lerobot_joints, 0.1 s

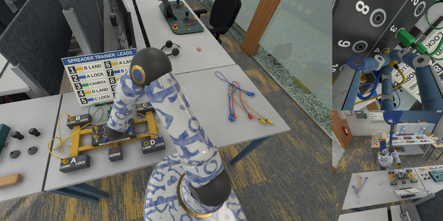R joints -20 43 28 124 -118 42 139, 478 280 873, 62 8 -78, 77 13 62, 2, tips 0 -3 142, 11 5 146, -11 5 146. Torso joints 569. Base. Camera 9 134 1584, 57 -13 -81, -23 -97 0
{"j1.pos": -20.1, "j2.pos": 43.2, "j3.pos": 28.3, "j4.pos": 123.8, "j5.pos": -118.0, "j6.pos": 41.6, "j7.pos": 138.9, "grip.pos": 2, "thumb_x.pos": 0.0, "thumb_y.pos": -2.9, "thumb_z.pos": 142.1, "index_x.pos": 11.3, "index_y.pos": 5.2, "index_z.pos": 145.6, "middle_x.pos": -11.4, "middle_y.pos": 4.7, "middle_z.pos": 145.6, "t1.pos": 569.4, "forward.pos": 0.0, "left.pos": 0.0, "turn_left.pos": 0.0}

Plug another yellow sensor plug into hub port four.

{"j1.pos": -20.1, "j2.pos": 44.6, "j3.pos": 28.1, "j4.pos": 123.2, "j5.pos": -119.0, "j6.pos": 41.8, "j7.pos": 139.4, "grip.pos": 5, "thumb_x.pos": 0.0, "thumb_y.pos": 7.0, "thumb_z.pos": 135.7, "index_x.pos": -12.4, "index_y.pos": -6.9, "index_z.pos": 129.9, "middle_x.pos": 12.3, "middle_y.pos": -7.4, "middle_z.pos": 129.9, "t1.pos": 568.8, "forward.pos": -0.1, "left.pos": 0.2, "turn_left.pos": 0.0}
